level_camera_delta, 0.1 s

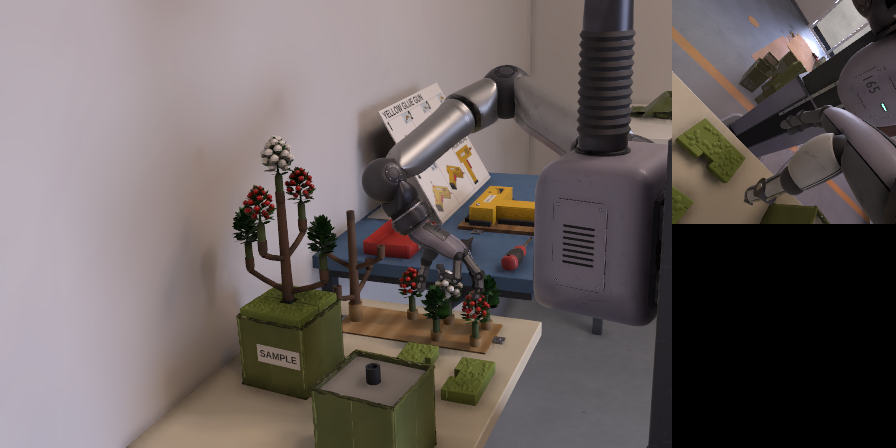R 149 519 1227, 0 100 0, 91 0 -41, 78, tips 13 -6 104, 20 84 105, 5 85 105, -8 34 56. Base. Camera 705, -2 31 95, 100 6 0

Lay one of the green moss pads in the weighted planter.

R487511544500500500494t500501500i500499500m500500500r500500499 B500500500
